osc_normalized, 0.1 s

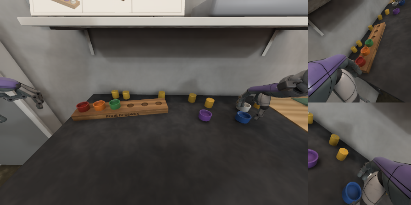R 552 -385 64, 0 0 -100, 100 -1 0, 66, tips 15 6 124, 24 87 125, 6 88 125, -10 40 66. L 477 425 122, -1 0 -100, -81 58 1, 67, tips 15 -6 125, 24 -87 125, 6 -88 125, -10 -40 66. Base. Head 0 35. Camera 224 0 332, 82 0 -57, 0 -100 0

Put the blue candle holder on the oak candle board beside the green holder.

[0.000, 0.000, -0.009, 0.000, 0.000, 0.000, -0.38, 0.000, 0.000, 0.000, 0.000, 0.000, 0.000, 0.000, 0.000, 0.000, 0.000, 0.000, 0.000, 0.000, 0.000, 0.000, 0.000, 0.000, 0.000, -0.39, 0.000, 0.000, 0.000, 0.000, 0.000, 0.000, 0.000, 0.000, 0.000, 0.000, 0.000, 0.000, 0.000, 0.000, 0.000, 0.000, 0.000]
